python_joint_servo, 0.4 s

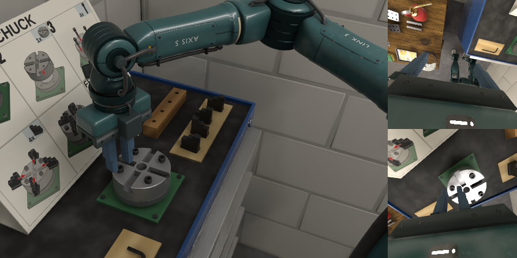R joints 100 28 -97 82 -81 89 -108, 523 -127 93, 0 0 -100, -32 -95 0, 22. L joints -32 138 50 92 130 -95 37, 435 259 286, 0 0 -100, 0 -100 0, 110. Torso joints 442. Base. Camera 245 276 552, 27 -73 -63, -92 -38 6
right.servo_j([1.740, 0.487, -1.689, 1.433, -1.417, 1.558, -1.880])
right.gripper.move(0.022)
left.servo_j([-0.552, 2.409, 0.881, 1.606, 2.263, -1.654, 0.642])
left.gripper.move(0.110)
torso.move(0.442)
base.move(0.000, 0.000, 0.000)

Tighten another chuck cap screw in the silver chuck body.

right.servo_j([1.689, 0.491, -1.652, 1.435, -1.464, 1.562, -2.706])
